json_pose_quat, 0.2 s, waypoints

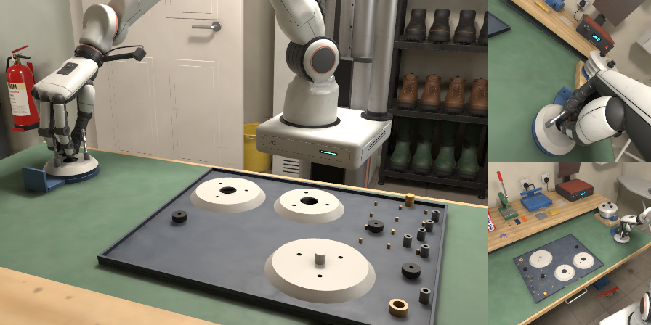R 632 -323 889, 11 -1 -99, 99 1 11, 1, tips 21 56 176, 33 77 178, 9 79 177, -15 61 79, -31 59 72. Base. Camera 1359 528 1263, -81 -46 -36, -50 87 0
{"arm": {"position": [0.632, -0.323, 0.889], "rotation": [0.045, 0.702, 0.710, 0.036], "gripper": 0.001, "thumb": [0.021, 0.056, 0.176], "index": [0.033, 0.077, 0.178], "middle": [0.009, 0.079, 0.177], "ring": [-0.015, 0.061, 0.079], "little": [-0.031, 0.059, 0.072]}, "base": [0.000, 0.000, 0.000]}

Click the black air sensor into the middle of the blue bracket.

{"arm": {"position": [0.632, -0.322, 0.888], "rotation": [0.044, 0.701, 0.711, 0.035], "gripper": 0.000, "thumb": [0.024, 0.078, 0.168], "index": [0.031, 0.067, 0.174], "middle": [0.009, 0.068, 0.172], "ring": [-0.015, 0.062, 0.079]}}
